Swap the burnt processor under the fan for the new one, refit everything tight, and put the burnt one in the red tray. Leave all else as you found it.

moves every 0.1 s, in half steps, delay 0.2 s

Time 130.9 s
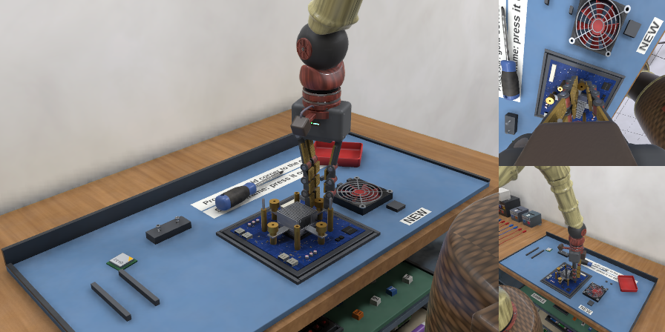C525 R527631488500600500593500464016e560470447

R502496499500386500500
R502496499500386500500
R502496499500386500500
R502496499500386500500
R502496499502384499500
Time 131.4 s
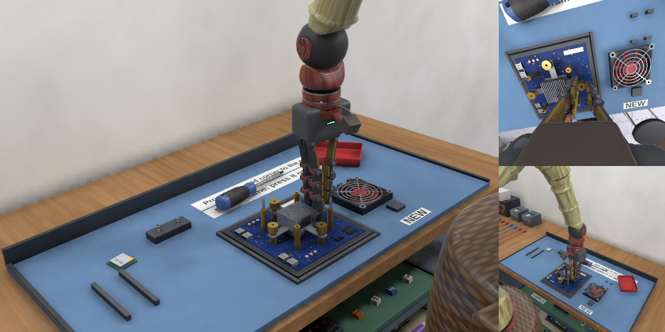C525 R527630488500600500572500570016e560470447

R502496499502384499500
R502496499502386499500
R503496498500386500500
R504496499500386500500
R504496499500386500500
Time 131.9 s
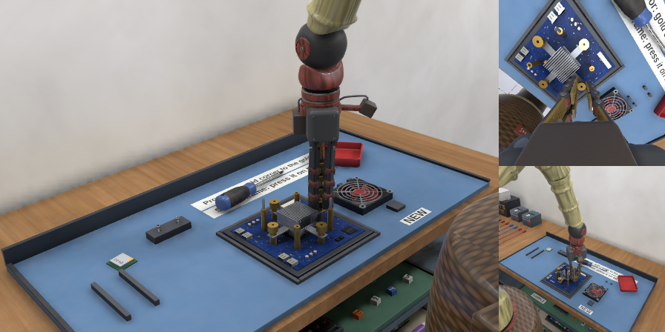C525 R527630488500600500485500599016e560470447

R504496499500386500500
R504496499503386500500
R504496499503386500500
R504496499500386500510
R503496500500386500508
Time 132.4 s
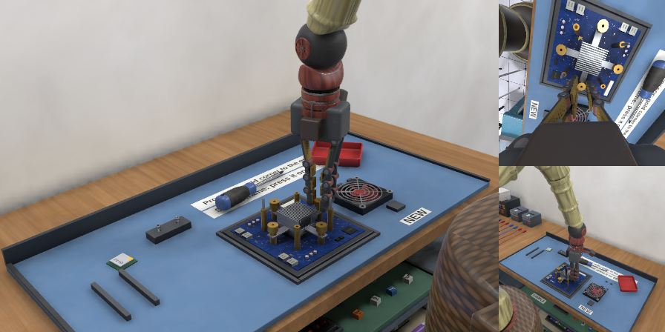C525 R527630488500600500407500537016e560470446

R503496500502394499500
R503496500503432500500
R503496500501474502500
R503498498500496500500
hold
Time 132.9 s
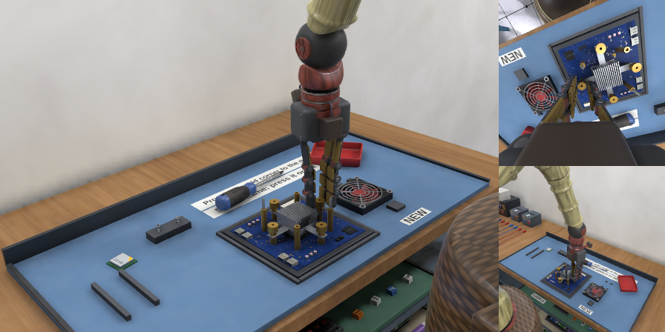C525 R527630488500600500410500457024e560470446

hold
hold
hold
R503496500500546500500
R503496500500592500500
R503498500498612501500
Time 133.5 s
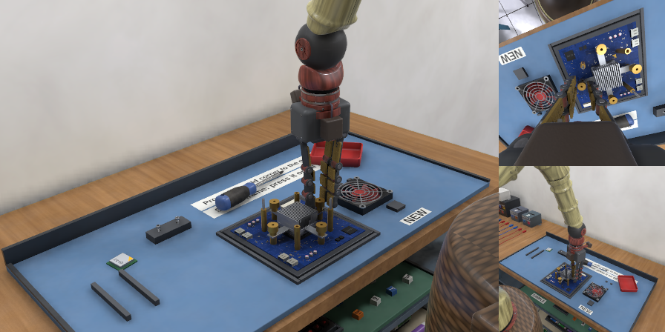C525 R527630488500600500408500460024e559470446

R503498500500614503500
R503496500500614500500
R503496500500614500500
R502498499500614500500
R503498500500614500500
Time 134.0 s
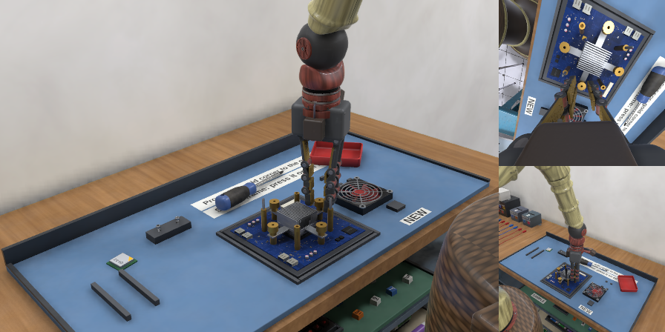C525 R527630489500600500418500557024e560470447

R503496500500614500500
R504496499500614503500
R503496498500614503500
R503496498498614501484
R502496499500614500500
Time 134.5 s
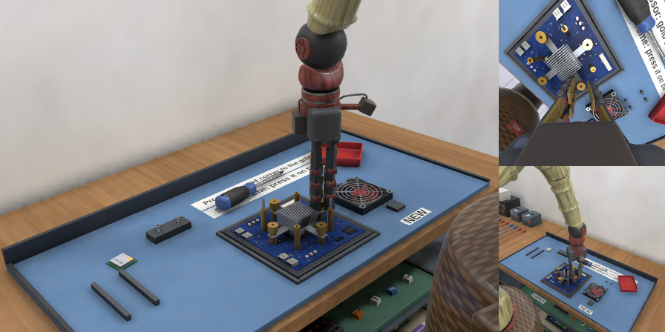C525 R527630489500600500497500600024e560470446

R502498499500606500500
R502498499500568500500
R503498498498526501500
hold
hold
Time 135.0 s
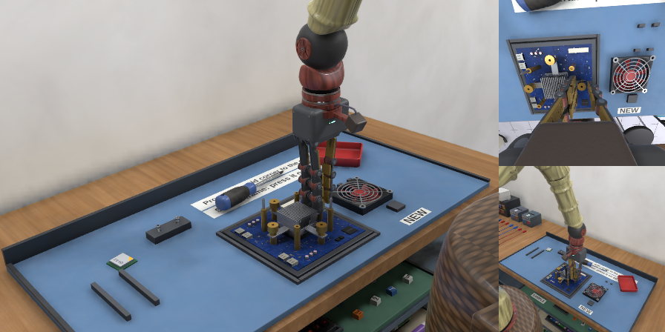C525 R527630488500600500578500562021e560470446

hold
hold
R503496500500454500500
R503496500502408499500
R503496500502388499500
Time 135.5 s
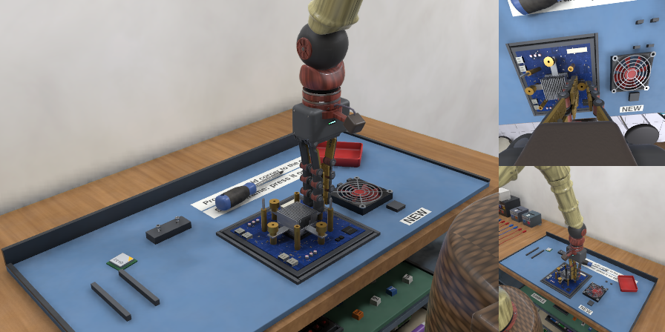C525 R527631488500600500579500562016e560470447

R503496500502386499500
R503496500500386500500
R503496500500386500500
R503496500502386499500
R503496500502384499500
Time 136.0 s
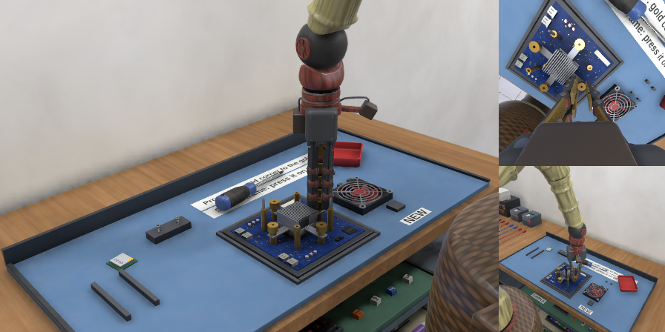C525 R527630488500600500496500600016e560470447

R503496500502384499500
R503496500501386502500
R503496500501386502500
R503496500502386499500
R502496499502386499500
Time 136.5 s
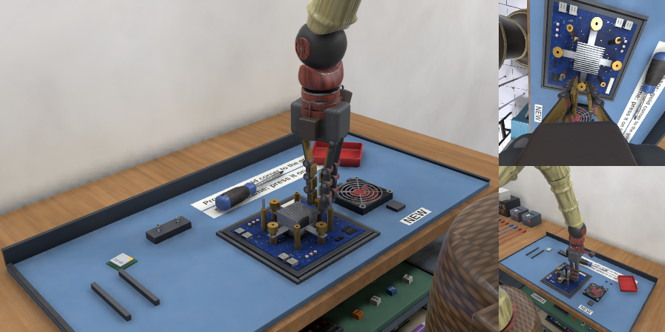C525 R527630488500600499411500546016e560470447

R502496499502394499500
R503496500501432502500
hold
hold
R502496499500500500500
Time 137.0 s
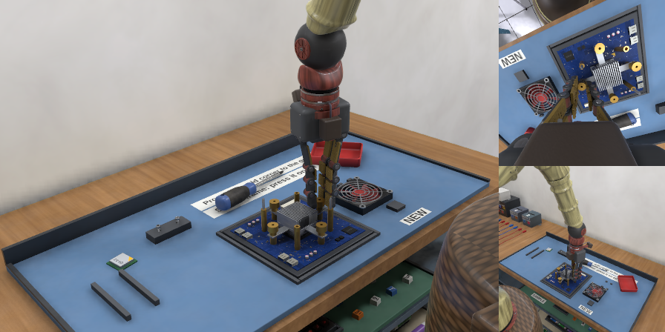C525 R527630488500600500409500458016e560470446

hold
hold
R503494500
R503490500
hold
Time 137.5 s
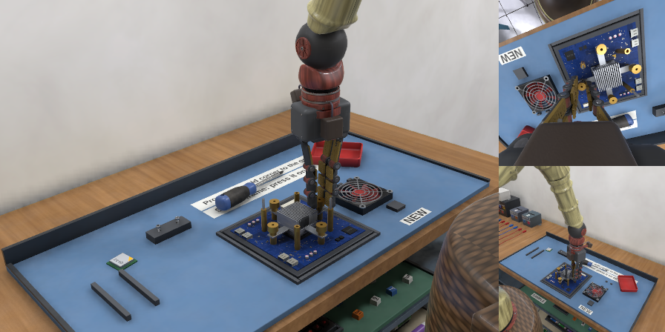C525 R527630488500600500410500457016e560470446

hold
hold
R503490498
R503480498500508500500
R503458498500542500500
